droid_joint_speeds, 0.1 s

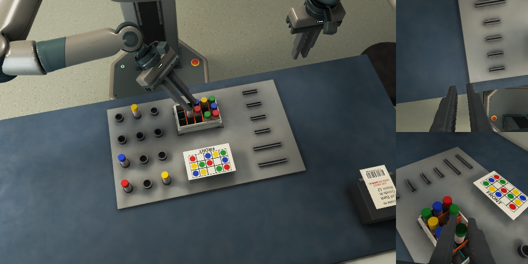R joints 89 17 -91 121 -130 62 62, 550 154 913, 42 57 -70, 80 -60 -1, 19. L joints 130 76 -110 113 106 -104 45, 461 479 1013, 0 0 -100, 14 -99 0, 17. Torso joints 593. Base. Camera 1053 152 1791, -42 2 -91, 6 100 0

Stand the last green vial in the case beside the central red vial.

[-0.12, 0.00, -0.09, -0.01, -0.17, -0.04, 0.03, 1.00, -0.02, 0.02, -0.01, 0.02, -0.02, 0.03, 0.00, 0.87, 0.017, 0.000, 0.000, 0.00]
